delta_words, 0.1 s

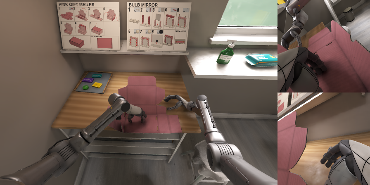R 212 696 579, -84 54 1, -12 -21 97, 55, tips 13 15 134, 25 87 135, 6 87 135, -11 87 131. L -14 714 444, 0 100 0, -99 0 -12, 60, tips 12 -12 134, 25 -88 135, 6 -88 135, -11 -89 132. Base. Head 2 45. Camera 1492, 0 70 71, 100 0 0

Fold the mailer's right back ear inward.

R left 27 near 2 tipnear 1 ccw 1 tipleft 1 open 1t500501500i500500500m500500500r500500500 L left 2 down 10 tipaway 0 close 1t501496500i501497501m499497501r500500500 B500500500
